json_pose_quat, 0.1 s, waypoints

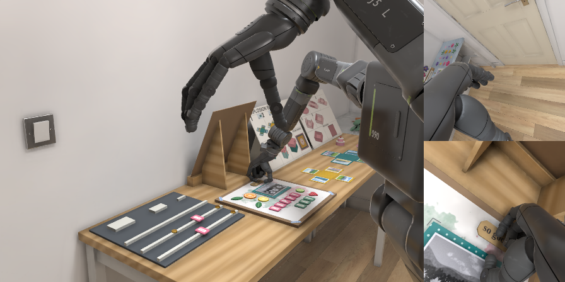R 206 -689 15, -14 12 -98, 75 -63 -19, 18, tips 17 23 107, 17 68 106, 7 44 74, -10 40 66, -21 39 60. L 417 284 495, 0 0 -100, -100 0 0, 96, tips 15 12 123, 21 -106 124, 4 -106 125, -13 -107 122, -28 -104 102. Base. Camera 473 798 609, -4 -96 -27, -100 4 0
{"right": {"position": [0.206, -0.689, 0.015], "rotation": [0.086, -0.902, -0.421, 0.037], "gripper": 0.018, "thumb": [0.017, 0.023, 0.107], "index": [0.017, 0.068, 0.106], "middle": [0.007, 0.044, 0.074], "ring": [-0.010, 0.040, 0.066], "little": [-0.021, 0.039, 0.060]}, "left": {"position": [0.417, 0.284, 0.495], "rotation": [0.000, -0.707, 0.707, -0.001], "gripper": 0.096, "thumb": [0.015, 0.012, 0.123], "index": [0.021, -0.106, 0.124], "middle": [0.004, -0.106, 0.125], "ring": [-0.013, -0.107, 0.122], "little": [-0.028, -0.104, 0.102]}, "base": [0.000, 0.000, 0.000]}

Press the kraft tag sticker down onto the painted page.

{"right": {"position": [0.206, -0.689, 0.020], "rotation": [0.090, -0.902, -0.421, 0.040], "gripper": 0.019, "index": [0.016, 0.071, 0.108], "little": [-0.021, 0.039, 0.058]}, "left": {"position": [0.417, 0.283, 0.495], "rotation": [-0.001, -0.707, 0.707, 0.000]}}
